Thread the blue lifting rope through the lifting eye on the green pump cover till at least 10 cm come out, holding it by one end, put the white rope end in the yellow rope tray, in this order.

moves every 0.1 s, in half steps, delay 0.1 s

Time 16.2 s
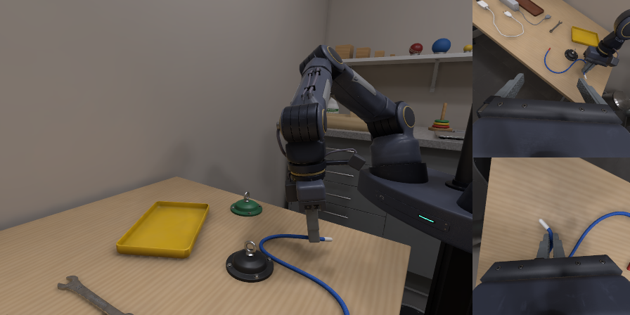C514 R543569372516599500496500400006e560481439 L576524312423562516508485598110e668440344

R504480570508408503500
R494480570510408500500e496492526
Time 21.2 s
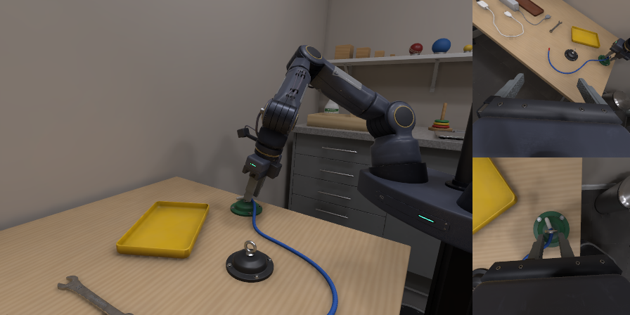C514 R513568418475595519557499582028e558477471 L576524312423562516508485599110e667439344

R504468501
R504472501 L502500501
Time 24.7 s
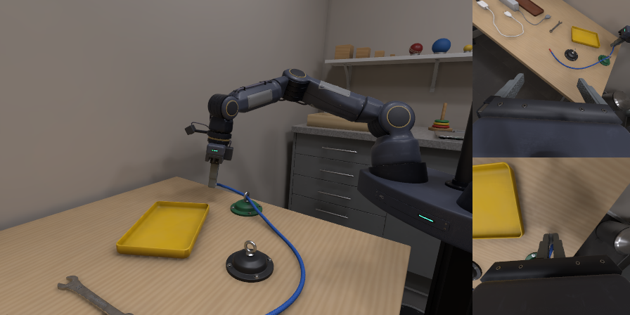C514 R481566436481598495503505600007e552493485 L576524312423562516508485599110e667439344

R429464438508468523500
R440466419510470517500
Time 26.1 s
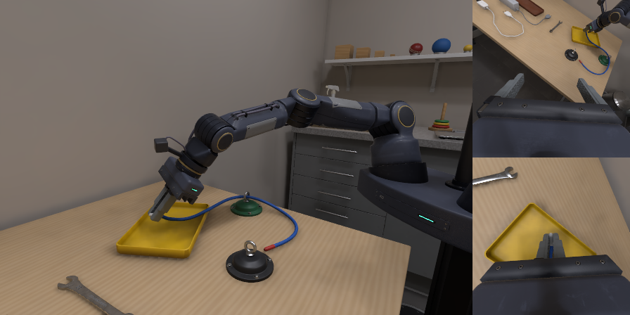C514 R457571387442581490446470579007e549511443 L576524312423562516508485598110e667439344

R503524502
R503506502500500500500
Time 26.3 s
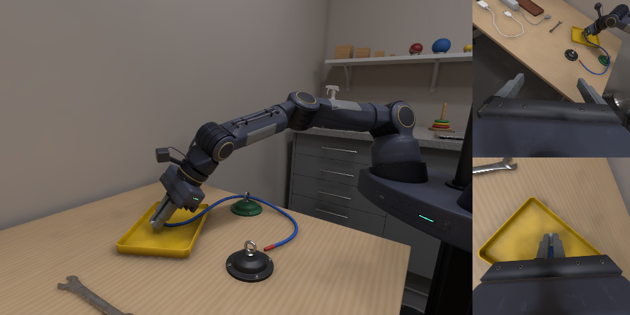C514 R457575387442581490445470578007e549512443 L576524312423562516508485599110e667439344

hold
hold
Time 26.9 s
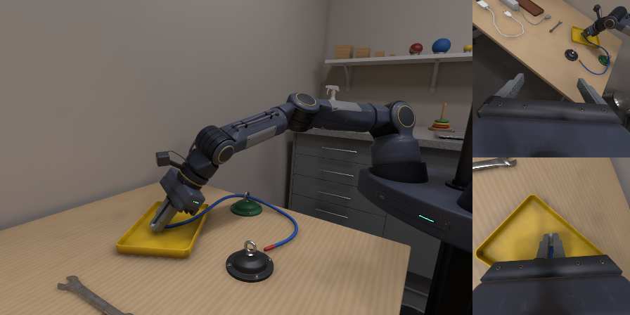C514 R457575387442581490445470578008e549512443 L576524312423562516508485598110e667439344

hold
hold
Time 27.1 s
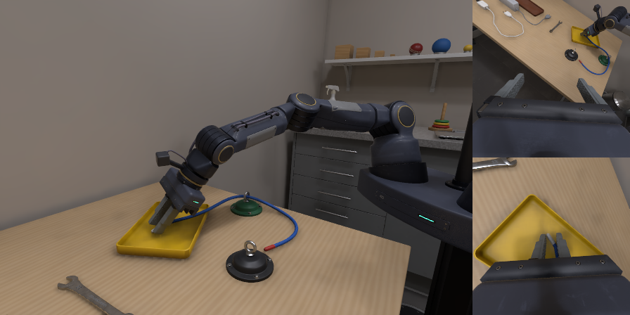C514 R457575387442581490445470578021e549512443 L576524312423562516508485598110e667439344

R503496502
R512478504
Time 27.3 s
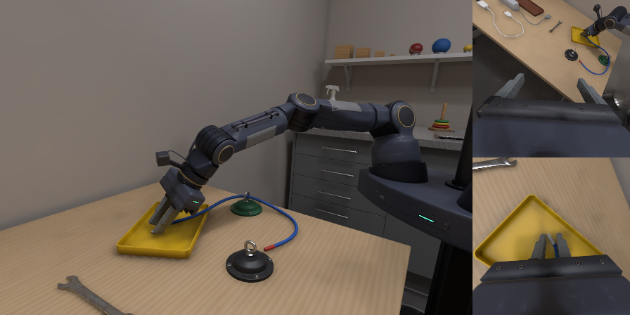C514 R457575387442581490445470578021e549512443 L576524312423562516508485598110e667439344

R521454505
R527434507
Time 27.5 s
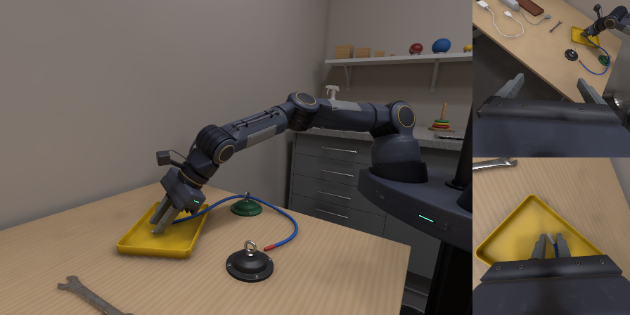C514 R458572387442581490445470578021e549507446 L576525312423562516508485598110e667439344

R530428507500500500540
R532420506500500500540
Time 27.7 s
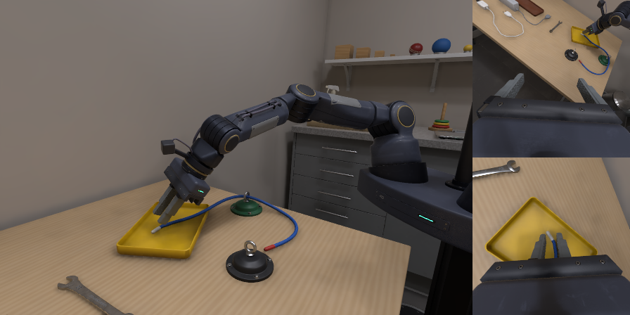C514 R461565388442581490445470578021e549501449 L576524312423562516508485598110e667439344

R535418506498500499540e510444530
R537412507498500499540e513444529
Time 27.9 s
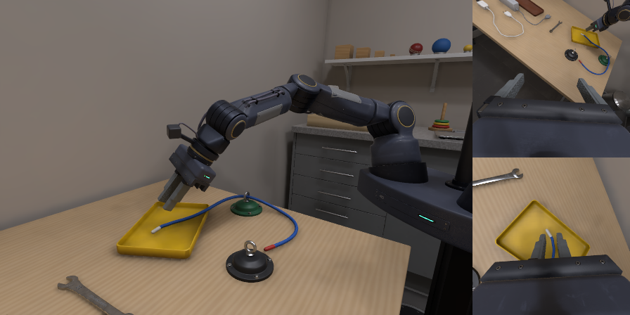C514 R464557388442581490445470578034e551494452 L576524312423562516508485598110e667439344

R536414509500500500540e514450525
R530430507500500500540
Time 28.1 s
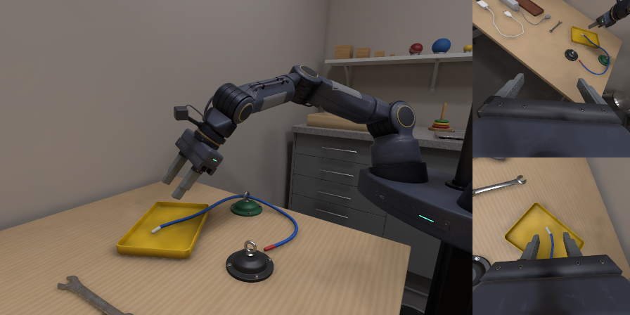C514 R468548389442581490446471579061e552489455 L576524312423562516508485598110e667439344

R521450505500500500540
R510476503501500498533
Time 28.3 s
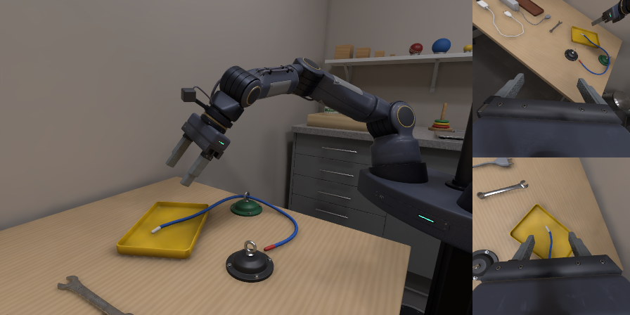C514 R471541389442581490446470579084e554485457 L576524312423562516508485598110e667440344

R504490501
hold
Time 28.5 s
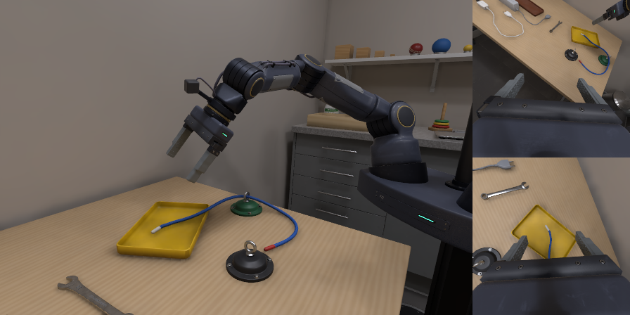C514 R471539389442581490445470578109e554485456 L576524312423562516508485598110e667440344

hold
hold
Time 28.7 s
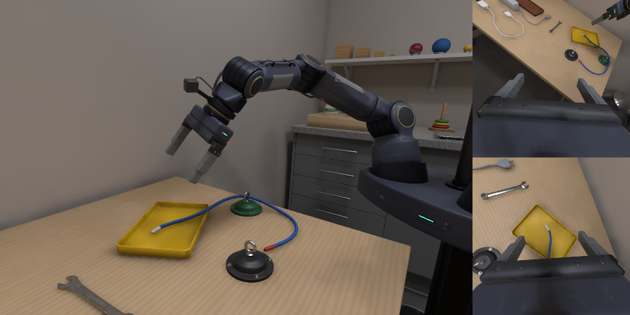C514 R471539389442581491445470578109e554485456 L576524312423562516508485598110e667440344

hold
hold
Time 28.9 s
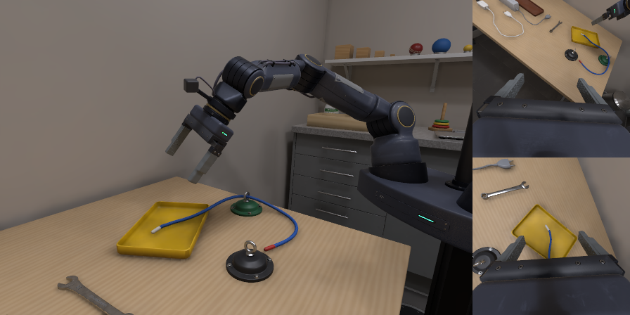C514 R471539389442581490445470578109e554485456 L576524312423562516508485598110e667440344

hold
hold
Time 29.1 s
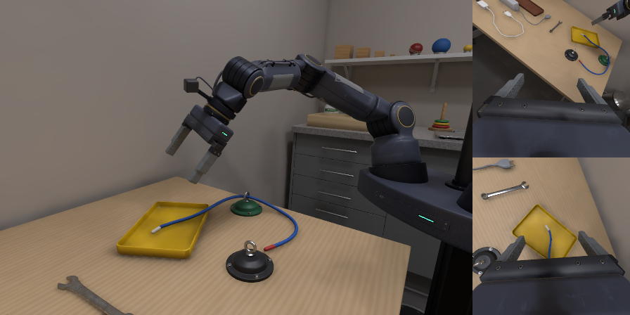C514 R471539389442581490445470578109e554485456 L576524312423562516508485598110e667440344

hold
hold
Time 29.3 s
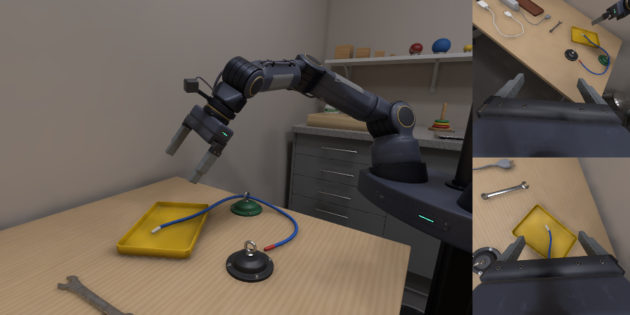C514 R471539389442581490445470578109e554485456 L576524312423562516508485598110e667440344

done
